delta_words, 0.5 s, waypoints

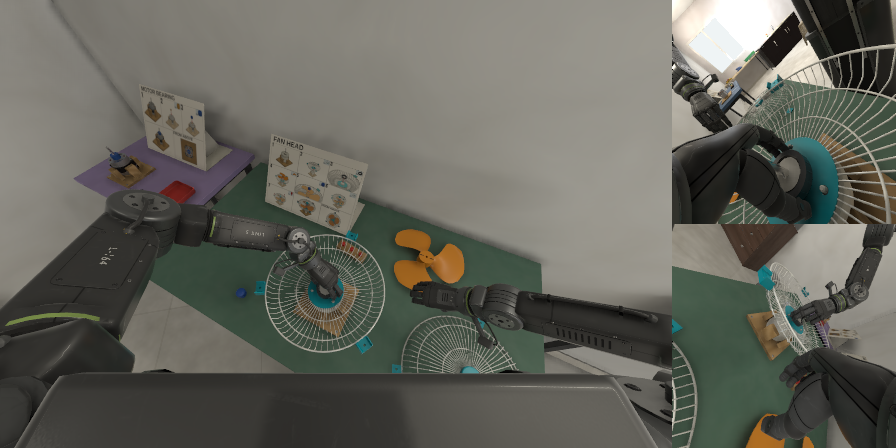R 252 636 187, 4 96 26, -97 -3 25, 46, tips 13 10 105, 17 69 105, 4 69 105, -11 69 102, -23 71 92. L -32 660 233, 3 100 0, -82 2 58, 61, tips 13 -2 105, 20 -75 106, 6 -76 105, -9 -34 55, -18 -33 50. Base. Head 0 54. Camera 789, 0 81 58, 100 0 0

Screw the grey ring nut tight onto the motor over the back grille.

R right 1 tipaway 0 open 1t500500500i500500500m500500500r500500500l500500500 L right 9 up 4 near 2 tipnear 3 ccw 45 tipright 3 open 2t500500500i500497500m499500500r500500500l500500500 B500500500 E501500
